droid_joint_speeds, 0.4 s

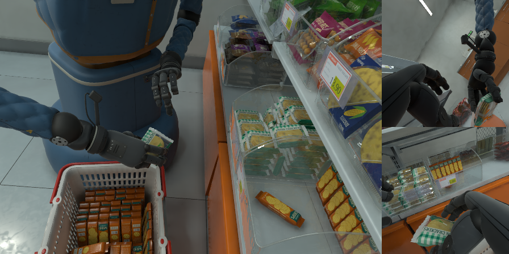R joints 42 61 -71 109 51 2 52, 462 -146 407, -15 77 -61, 98 18 0, 58, tips 17 6 123, 27 79 125, 6 81 125, -13 40 65. L joints 5 17 -51 111 -139 -15 114, 420 -68 484, 75 -42 -51, -24 55 -80, 53, tips 17 -13 124, 27 -82 125, 6 -82 125, -13 -40 66. Torso joints 26. Camera 884 -472 909, -53 58 -62, 69 72 9

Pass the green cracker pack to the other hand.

[1.06, -0.06, -1.10, -0.12, -0.21, 0.42, 0.58, 0.55, 0.000, 0.000, 0.000, 0.000, 0.000, 0.000, 0.000, 0.000, 0.000, 0.000, 0.000, 0.000, -0.01, -0.06, 0.00, -0.02, -0.05, 0.06, -0.08, 0.49, 0.000, 0.000, 0.000, 0.000, 0.000, 0.000, 0.000, 0.000, 0.000, 0.000, 0.000, 0.000, 0.000]
